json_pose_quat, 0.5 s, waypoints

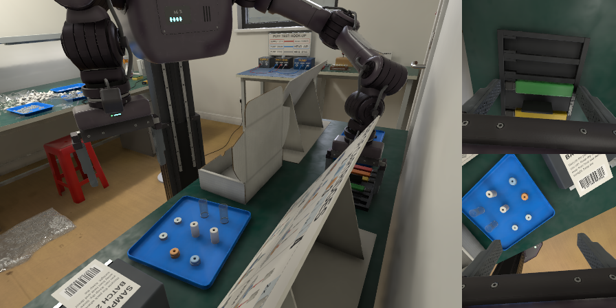R 360 -259 1004, 0 0 -100, 0 -100 0, 110. L 475 260 824, 0 0 -100, -92 -39 -1, 110. Base. Camera 816 -311 1232, -77 45 -46, 53 84 -6
{"right": {"position": [0.360, -0.259, 1.004], "rotation": [0.001, -1.000, 0.000, 0.001], "gripper": 0.110}, "left": {"position": [0.475, 0.260, 0.824], "rotation": [0.003, -0.834, 0.552, -0.001], "gripper": 0.110}, "base": [0.000, 0.000, 0.000]}

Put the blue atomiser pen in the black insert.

{"left": {"position": [0.458, 0.289, 0.858], "rotation": [0.004, -0.903, 0.430, 0.000]}}
